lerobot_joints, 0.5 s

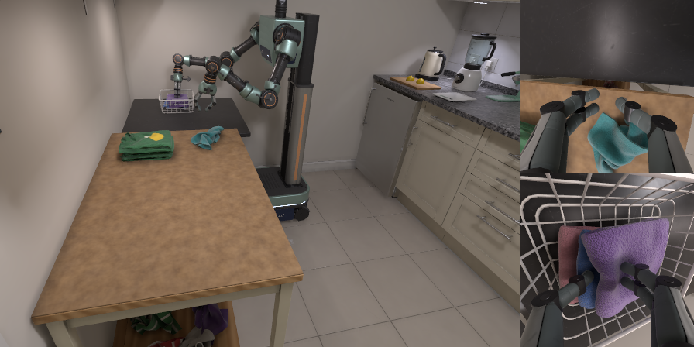R joints 43 13 50 31 -90 -96, 647 -280 27, 11 36 -93, 1 93 36, 38, tips 0 -28 146, 12 27 146, -12 27 146. L joints 18 16 110 28 -112 10, 518 262 118, 23 -18 -96, -97 0 -23, 22, tips 0 20 145, 12 -19 146, -12 -19 146. Torso joints 691. Base. Camera 629 1822 632, -24 -83 -50, -97 24 5
{"right_j1.pos": 43.4, "right_j2.pos": 13.3, "right_j3.pos": 49.6, "right_j4.pos": 31.4, "right_j5.pos": -90.3, "right_j6.pos": -96.2, "right_grip.pos": 30, "right_thumb_x.pos": 0.0, "right_thumb_y.pos": -28.0, "right_thumb_z.pos": 145.5, "right_index_x.pos": 11.5, "right_index_y.pos": 26.5, "right_index_z.pos": 146.3, "right_middle_x.pos": -11.5, "right_middle_y.pos": 27.0, "right_middle_z.pos": 146.4, "left_j1.pos": 17.8, "left_j2.pos": 16.0, "left_j3.pos": 110.0, "left_j4.pos": 28.4, "left_j5.pos": -111.9, "left_j6.pos": 9.9, "left_grip.pos": 18, "left_thumb_x.pos": 0.0, "left_thumb_y.pos": 20.4, "left_thumb_z.pos": 145.1, "left_index_x.pos": 11.5, "left_index_y.pos": -19.2, "left_index_z.pos": 146.4, "left_middle_x.pos": -11.5, "left_middle_y.pos": -19.0, "left_middle_z.pos": 146.3, "t1.pos": 691.5, "forward.pos": 0.0, "left.pos": 0.0, "turn_left.pos": 0.0}

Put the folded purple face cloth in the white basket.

{"right_j1.pos": 42.8, "right_j2.pos": 11.3, "right_j3.pos": 52.3, "right_j4.pos": 24.1, "right_j5.pos": -91.2, "right_j6.pos": -94.5, "right_grip.pos": 37, "right_thumb_x.pos": 0.0, "right_thumb_y.pos": -30.6, "right_thumb_z.pos": 145.2, "right_index_x.pos": 11.5, "right_index_y.pos": 34.9, "right_index_z.pos": 147.0, "right_middle_x.pos": -11.5, "right_middle_y.pos": 30.0, "right_middle_z.pos": 146.4, "left_j1.pos": 17.8, "left_j2.pos": 15.9, "left_j3.pos": 109.9, "left_j4.pos": 28.3, "left_j5.pos": -111.9, "left_j6.pos": 9.9, "left_grip.pos": 17, "left_thumb_x.pos": 0.0, "left_thumb_y.pos": 20.8, "left_thumb_z.pos": 145.7, "left_index_x.pos": 11.5, "left_index_y.pos": -19.8, "left_index_z.pos": 147.0, "left_middle_x.pos": -11.5, "left_middle_y.pos": -19.5, "left_middle_z.pos": 146.5, "t1.pos": 691.4, "forward.pos": 0.0, "left.pos": 0.0, "turn_left.pos": 0.0}
